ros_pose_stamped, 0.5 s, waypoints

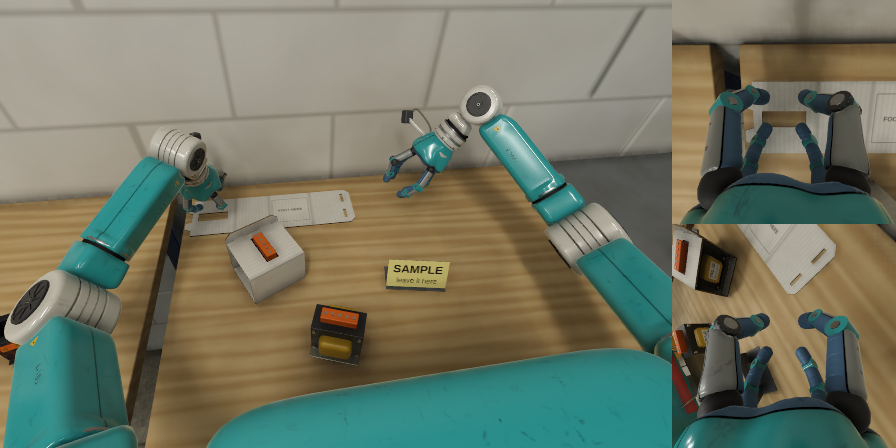R 583 -115 979, -1 61 -79, 1 -79 -61, 46, tips 0 -30 123, 30 0 123, 0 30 123, -29 0 123. L 664 296 912, 45 0 -89, 63 -71 31, 45, tips 0 29 123, 29 0 123, 0 -29 123, -29 0 123. Camera 41 125 1461, 67 -14 -73, -16 -99 4
right_pose: {position: {x: 0.5832, y: -0.1153, z: 0.9792}, orientation: {x: -0.946, y: -0.004, z: 0.003, w: 0.324}}
right_gripper: {position: 0.0458}
right_thumb: {thumb_x: 0.0000, thumb_y: -0.0296, thumb_z: 0.1232}
right_index: {index_x: 0.0296, index_y: 0.0000, index_z: 0.1232}
right_middle: {middle_x: 0.0000, middle_y: 0.0296, middle_z: 0.1232}
right_ring: {ring_x: -0.0290, ring_y: 0.0000, ring_z: 0.1234}
left_pose: {position: {x: 0.6643, y: 0.2959, z: 0.9125}, orientation: {x: 0.900, y: 0.370, z: 0.214, w: 0.086}}
left_gripper: {position: 0.0455}
left_thumb: {thumb_x: 0.0000, thumb_y: 0.0294, thumb_z: 0.1232}
left_index: {index_x: 0.0294, index_y: 0.0000, index_z: 0.1230}
left_middle: {middle_x: 0.0000, middle_y: -0.0294, middle_z: 0.1230}
left_ring: {ring_x: -0.0294, ring_y: 0.0000, ring_z: 0.1230}

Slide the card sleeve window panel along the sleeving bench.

right_pose: {position: {x: 0.5833, y: -0.1155, z: 0.9792}, orientation: {x: -0.946, y: -0.004, z: 0.003, w: 0.324}}
right_thumb: {thumb_x: 0.0000, thumb_y: -0.0302, thumb_z: 0.1232}
right_index: {index_x: 0.0299, index_y: 0.0000, index_z: 0.1233}
right_middle: {middle_x: 0.0000, middle_y: 0.0299, middle_z: 0.1233}
right_ring: {ring_x: -0.0293, ring_y: 0.0000, ring_z: 0.1235}
left_pose: {position: {x: 0.6677, y: 0.2934, z: 0.8836}, orientation: {x: 0.900, y: 0.370, z: 0.213, w: 0.086}}
left_gripper: {position: 0.0457}
left_thumb: {thumb_x: 0.0000, thumb_y: 0.0301, thumb_z: 0.1237}
left_index: {index_x: 0.0296, index_y: 0.0000, index_z: 0.1236}
left_middle: {middle_x: 0.0000, middle_y: -0.0296, middle_z: 0.1236}
left_ring: {ring_x: -0.0296, ring_y: 0.0000, ring_z: 0.1236}
